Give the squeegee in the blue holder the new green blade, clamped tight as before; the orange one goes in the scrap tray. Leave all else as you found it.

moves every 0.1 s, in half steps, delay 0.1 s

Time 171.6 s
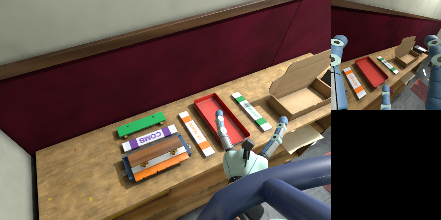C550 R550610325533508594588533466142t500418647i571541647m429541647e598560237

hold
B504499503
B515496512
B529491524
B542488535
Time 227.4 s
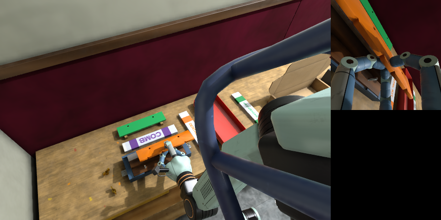C550 R500672351463536586571452551004t500493632i514508633m494502633e558569298

R549474563469486481500
R557478558471482482500
R563482550473480479500
R566486545477478477500
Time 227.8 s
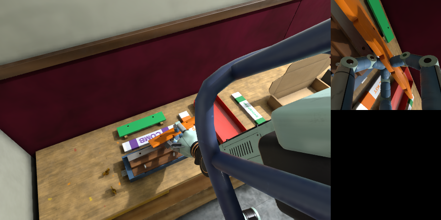C550 R510668362460556573559456567004t500493632i514508633m494502633e578563295

R562488540483478476500
R556490536486476474500
R551490532490472476500
R549492531491472477500
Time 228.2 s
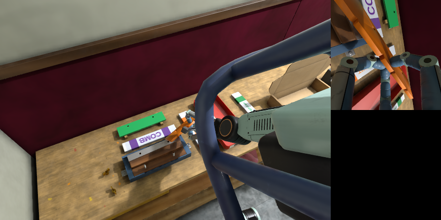C550 R523665370460572557537456582004t500493632i514508633m494502633e589560287

R547496530492470480500
R543500529494468481500
R540502527495466482500
R541502525494466484500
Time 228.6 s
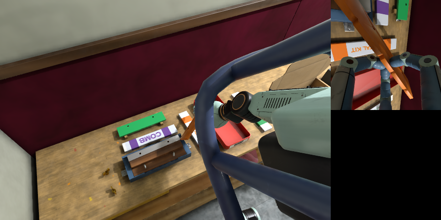C550 R533664376459580543510457590004t500493632i514508633m494502633e589560287

R538504526493466485500
R536506525493466485500
R535508524492466487500
R533508523491466489500
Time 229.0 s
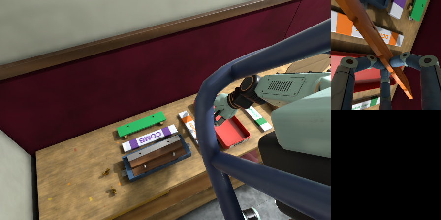C550 R541665381458587528481462591004t500492632i514508633m494502633e586562293

R532510524490464490500
R532510524491464492500
R532512524492464494500
R531512521492464497500
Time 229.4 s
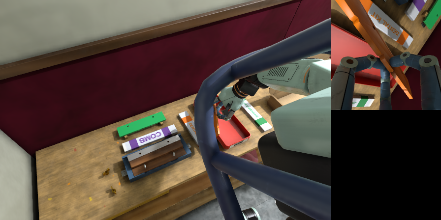C550 R548668386459591510454470584004t500492632i514508633m494502633e585565304

R531512521491464499500
R531512521490464500500
R529512522491464503500
R527512521492466504500
